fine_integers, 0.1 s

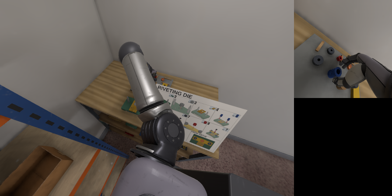R 283 -651 59, 0 1 -100, -37 -93 0, 36, tips 12 15 104, 20 64 106, 5 64 105, -8 34 55. Base. Head -67 55. Camera 78 -69 648, 22 -52 -82, -92 -39 0
28323,-65120,5907,-30796,5953,81,3647,1206,1481,10410,1995,6380,10558,511,6396,10502,-834,3371,5516,0,0,0,-11733,9652

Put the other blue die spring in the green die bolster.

28325,-65147,4969,-30800,5952,61,3665,1217,1457,10411,1993,6387,10556,509,6402,10498,-836,3365,5507,12,-12,4,-11726,9650
